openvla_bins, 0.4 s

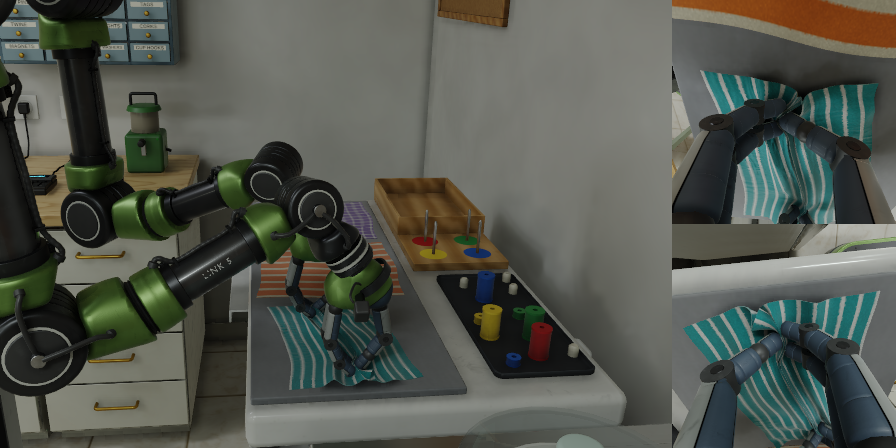R 24 189 906, -5 94 33, -99 -1 -13, 0, tips 0 -10 146, 12 5 147, -12 6 147. L -34 135 1064, -6 94 34, 99 1 13, 0, tips 0 4 140, 12 -7 144, -12 -6 143. Base. Camera 513, 2 -94 -34

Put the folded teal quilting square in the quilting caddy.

129 121 126 128 128 127 0 128 128 128 128 128 128 128 128 128 130 121 125 128 128 128 0 128 128 128 128 128 128 128 128 128 128 128 128
